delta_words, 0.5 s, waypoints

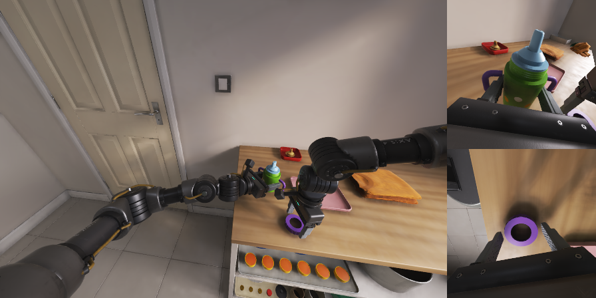R 254 501 293, 0 100 0, -9 0 100, 80. L 195 445 443, 85 26 45, 47 0 -88, 64. Base. Camera 523, 0 55 83, 100 0 0

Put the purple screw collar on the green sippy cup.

R down 7 near 1 tipaway 0 close 29 L up 1 tipaway 0 close 14 B500500500
